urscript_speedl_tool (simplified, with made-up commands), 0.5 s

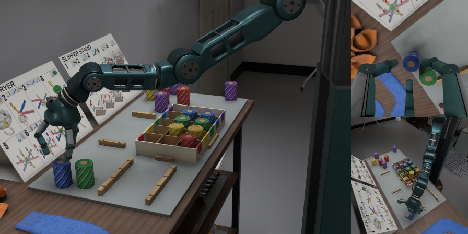R -342 609 1217, -17 99 -2, 98 17 9, 59, tips 0 -37 152, 33 19 152, -33 19 153. Base. Camera 729, -1 39 92, 100 2 0

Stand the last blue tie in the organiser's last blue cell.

speedl(in_tool([0.001, 0.012, 0.067, 0.00, 0.00, 0.02]), a=5)
rq_move(181)
set_thumb([0.000, 0.019, 0.000])
set_index([-0.018, -0.011, 0.000])
set_middle([0.010, -0.006, 0.000])
set_base([0.000, 0.000, 0.000])
